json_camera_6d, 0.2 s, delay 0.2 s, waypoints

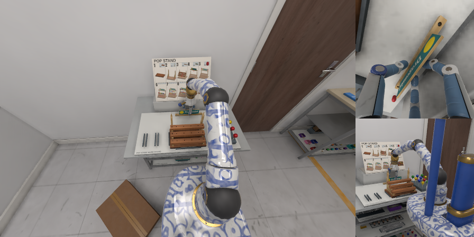R 90 -59 943, 0 64 77, -7 -77 64, 35, tips 0 -25 146, 22 13 146, -22 13 146. Base. Camera 738, 0 -64 -77
{"arm": {"position": [0.090, -0.059, 0.943], "rotation": [-0.998, 0.053, -0.042, -0.067, -0.765, 0.640], "gripper": 0.035, "thumb": [0.000, -0.025, 0.146], "index": [0.022, 0.013, 0.146], "middle": [-0.022, 0.013, 0.146]}, "base": [0.000, 0.000, 0.000]}

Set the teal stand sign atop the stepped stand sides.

{"arm": {"position": [0.091, -0.058, 0.944], "rotation": [-0.997, 0.053, -0.055, -0.076, -0.762, 0.644], "gripper": 0.034, "thumb": [0.000, -0.025, 0.147], "index": [0.021, 0.012, 0.146], "middle": [-0.021, 0.013, 0.147]}, "base": [0.000, 0.000, 0.000]}
